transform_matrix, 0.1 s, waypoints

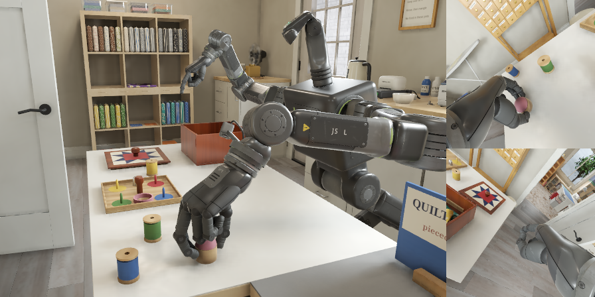R 401 -395 193, 0 -1 -100, 100 1 0, 0, tips 33 78 94, 29 110 121, 6 40 64, -10 37 59, -22 38 55. L 640 465 26, 0 0 -100, -99 -13 0, 33, tips 15 -23 124, 24 -70 125, 6 -71 125, -10 -40 66, -21 -39 60. Base. Camera 798 966 328, -34 -91 -25, -94 35 0
right matrix: -0.008 1.000 0.001 0.401 1.000 0.008 -0.006 -0.395 -0.006 0.001 -1.000 0.193; gripper: 0.000; thumb: 0.033 0.078 0.094; index: 0.029 0.110 0.121; middle: 0.006 0.040 0.064; ring: -0.010 0.037 0.059; little: -0.022 0.038 0.055
left matrix: 0.130 -0.991 -0.004 0.640 -0.991 -0.130 0.002 0.465 -0.003 0.004 -1.000 0.026; gripper: 0.033; thumb: 0.015 -0.023 0.124; index: 0.024 -0.070 0.125; middle: 0.006 -0.071 0.125; ring: -0.010 -0.040 0.066; little: -0.021 -0.039 0.060
base: 0.000 0.000 0.000

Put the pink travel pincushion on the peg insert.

right thumb: 0.033 0.078 0.095; index: 0.029 0.110 0.122
left matrix: 0.130 -0.992 0.001 0.640 -0.992 -0.130 -0.003 0.466 0.003 0.000 -1.000 0.024; gripper: 0.015; thumb: 0.016 -0.038 0.120; index: 0.023 -0.064 0.123; middle: 0.006 -0.065 0.123; ring: -0.010 -0.040 0.063; little: -0.021 -0.039 0.057
